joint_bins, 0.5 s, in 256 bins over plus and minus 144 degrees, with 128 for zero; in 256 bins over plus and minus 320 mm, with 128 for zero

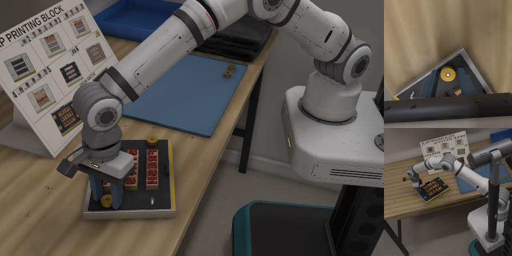R joints -38 51 70 0 59 150, 588 418 44, 0 0 -100, 93 -37 0, 36. Torso joints 434. Camera 397 988 655, 4 -81 -59, -100 -8 5

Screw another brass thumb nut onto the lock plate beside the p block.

131 120 141 128 123 113 91 128
